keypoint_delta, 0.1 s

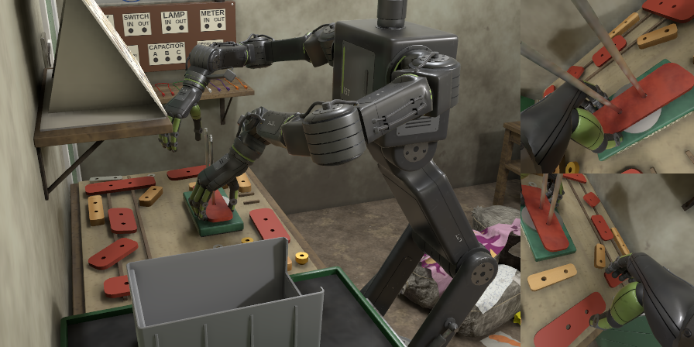R -199 512 1403, 0 100 0, -60 0 -80, 78, tips 14 0 124, 21 94 126, 4 93 125, -13 94 121, -28 93 108. L -105 580 1148, -2 100 5, 97 0 26, 50, tips 17 -14 124, 21 -79 126, 4 -79 125, -13 -78 121, -28 -87 109. Base. Camera 630, 0 40 92, 100 1 0

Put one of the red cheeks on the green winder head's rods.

R500500500503500504497500496t500500500i500499500m500500500r500500500l500500500 L500500500505500501496500499t500502500i500498500m500498500r500498500l500498500 B500500500
